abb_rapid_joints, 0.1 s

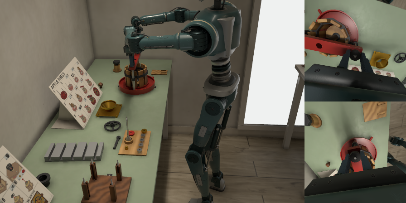R joints 83 17 -87 50 -95 86 103, 609 -148 221, -1 1 -100, -94 -35 0, 30. L joints 84 15 -91 71 -94 86 -104, 534 54 224, -1 0 -100, -35 94 0, 31. Torso joints 496. Base. Camera -395 1560 973, 40 -76 -51, -89 -45 -4
T_ROB_R: MoveAbsJ [82.6,16.8,-87.5,50.3,-94.9,85.7,102.9], vmax, fine, tool0;
T_ROB_R: g_MoveTo 30.4;
T_ROB_L: MoveAbsJ [83.7,15.3,-91.1,71.1,-94.2,85.6,-103.6], vmax, fine, tool0;
T_ROB_L: g_MoveTo 31.1;
Set_torso [496.1];
Set_base [0.0,0.0,0.0];

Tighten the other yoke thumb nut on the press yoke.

T_ROB_R: MoveAbsJ [82.7,16.5,-87.4,49.5,-94.9,86.3,108.4], vmax, fine, tool0;
T_ROB_R: g_MoveTo 0.4;
T_ROB_L: MoveAbsJ [83.9,15.1,-91.4,71.0,-94.3,85.8,-108.9], vmax, fine, tool0;
T_ROB_L: g_MoveTo 0.0;
Set_base [0.1,0.0,0.0];
